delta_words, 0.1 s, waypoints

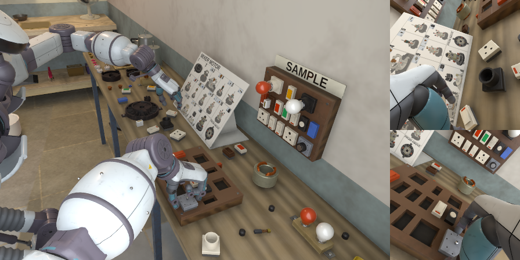R 3 625 594, -1 100 1, 90 0 44, 33, tips 21 21 153, 21 94 155, 9 54 85. L -86 621 1179, 12 95 27, -91 0 41, 34, tips 21 -20 154, 21 -96 155, 9 -54 93. Camera 686, 2 54 84, 100 -4 0

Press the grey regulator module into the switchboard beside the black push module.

R up 4 tipaway 0 open 2t500501500i499503500m500500507 L down 1 near 1 ccw 1 close 1t500500500i500500500m500500499
